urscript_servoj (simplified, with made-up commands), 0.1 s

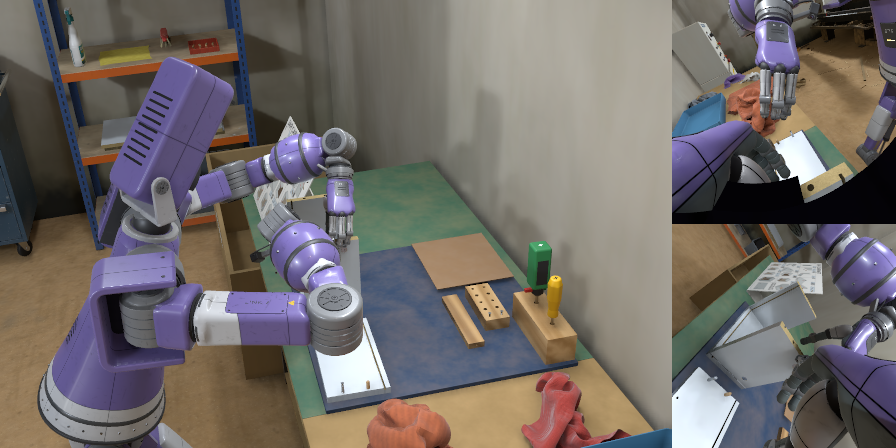R joints 105 22 -83 127 52 -73 19, 394 92 1092, 47 -8 -88, 17 99 0, 40, tips 15 19 124, 21 74 125, 4 74 125, -12 75 122. L joints 81 54 -43 87 110 -102 -53, 439 248 1081, -19 0 -98, 3 100 0, 44, tips 15 -17 125, 21 -76 125, 4 -77 125, -13 -77 122. Torso joints 482. Base. Camera 178 -1304 1999, 15 86 -49, 98 -21 -6
right: servoj([1.8406, 0.3769, -1.4411, 2.2163, 0.9103, -1.2668, 0.3320])
right: rq_move(149)
right: set_thumb([0.015, 0.019, 0.124])
right: set_index([0.021, 0.074, 0.125])
right: set_middle([0.004, 0.074, 0.125])
right: set_ring([-0.012, 0.075, 0.122])
left: servoj([1.4095, 0.9401, -0.7574, 1.5210, 1.9254, -1.7784, -0.9330])
left: rq_move(138)
left: set_thumb([0.015, -0.017, 0.125])
left: set_index([0.021, -0.076, 0.125])
left: set_middle([0.004, -0.077, 0.125])
left: set_ring([-0.013, -0.077, 0.122])
set_torso([0.482])
set_base([0.000, 0.000, 0.0000])

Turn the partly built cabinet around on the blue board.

right: set_index([0.021, 0.075, 0.125])
left: servoj([1.3444, 0.9563, -0.7583, 1.5412, 1.9070, -1.7334, -0.9706])
left: set_index([0.022, -0.077, 0.126])
left: set_middle([0.004, -0.076, 0.125])
